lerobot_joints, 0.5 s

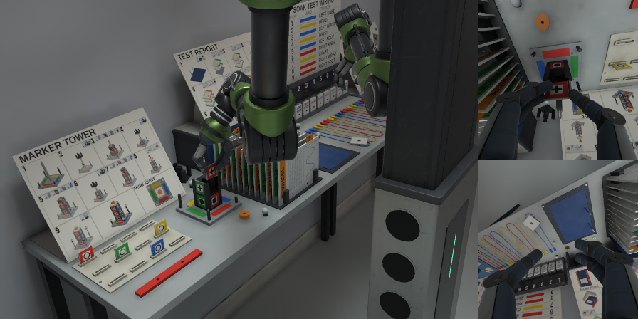R joints 45 -11 128 -29 -84 -114, 329 -517 263, 29 -11 -95, 34 94 0, 50, tips 0 -34 145, 12 33 146, -12 33 146. L joints -42 6 89 -44 -102 -63, 472 2 140, 26 -2 -97, 23 97 4, 29, tips 0 24 145, 12 -17 145, -12 -27 147. Torso joints 845. Base. Camera -380 841 715, 60 -68 -43, -77 -64 -6
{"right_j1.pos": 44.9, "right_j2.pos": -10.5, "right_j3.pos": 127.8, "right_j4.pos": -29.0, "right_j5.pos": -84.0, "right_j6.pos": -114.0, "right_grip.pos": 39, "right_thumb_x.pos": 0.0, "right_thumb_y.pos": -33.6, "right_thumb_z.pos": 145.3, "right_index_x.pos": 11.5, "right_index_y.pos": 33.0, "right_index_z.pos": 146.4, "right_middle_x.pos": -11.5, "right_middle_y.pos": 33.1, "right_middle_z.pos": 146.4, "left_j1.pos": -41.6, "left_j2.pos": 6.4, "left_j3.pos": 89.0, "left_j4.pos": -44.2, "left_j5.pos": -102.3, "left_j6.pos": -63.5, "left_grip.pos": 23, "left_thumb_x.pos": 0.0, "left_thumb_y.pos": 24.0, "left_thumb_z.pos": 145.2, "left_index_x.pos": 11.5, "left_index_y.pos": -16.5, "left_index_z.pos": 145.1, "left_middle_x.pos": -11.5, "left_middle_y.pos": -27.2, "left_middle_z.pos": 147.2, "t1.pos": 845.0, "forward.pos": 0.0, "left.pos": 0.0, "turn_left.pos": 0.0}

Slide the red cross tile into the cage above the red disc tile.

{"right_j1.pos": 44.9, "right_j2.pos": -10.5, "right_j3.pos": 127.8, "right_j4.pos": -29.0, "right_j5.pos": -84.0, "right_j6.pos": -114.0, "right_grip.pos": 39, "right_thumb_x.pos": 0.0, "right_thumb_y.pos": -33.5, "right_thumb_z.pos": 145.4, "right_index_x.pos": 11.5, "right_index_y.pos": 33.1, "right_index_z.pos": 146.3, "right_middle_x.pos": -11.5, "right_middle_y.pos": 32.9, "right_middle_z.pos": 146.4, "left_j1.pos": -41.4, "left_j2.pos": 5.5, "left_j3.pos": 88.1, "left_j4.pos": -43.7, "left_j5.pos": -100.1, "left_j6.pos": -61.4, "left_grip.pos": 11, "left_thumb_x.pos": 0.0, "left_thumb_y.pos": 18.0, "left_thumb_z.pos": 143.6, "left_index_x.pos": 11.5, "left_index_y.pos": -16.7, "left_index_z.pos": 145.0, "left_middle_x.pos": -11.5, "left_middle_y.pos": -16.6, "left_middle_z.pos": 144.6, "t1.pos": 845.0, "forward.pos": 0.1, "left.pos": 0.1, "turn_left.pos": 0.0}
